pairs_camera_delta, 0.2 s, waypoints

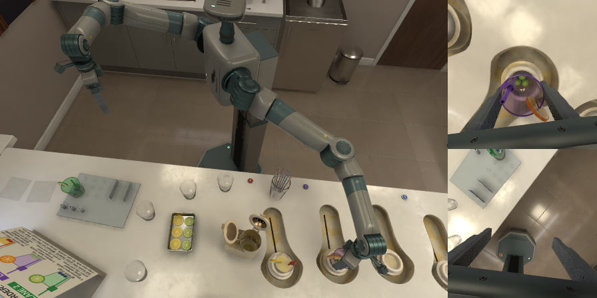R -512 -212 1098, -1 55 84, -40 -77 50, 128. L 493 464 1086, -1 55 83, -72 57 -39, 75. Base. Camera 1202, 1 -55 -83

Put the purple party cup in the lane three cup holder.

R: position x=+0 y=+0 z=+0 rotation rx=+0.0 ry=+0.0 rz=+0.0 | L: position x=+0 y=+0 z=+1 grip=+21 | base forward=+0 left=+0 turn_left=+0.0
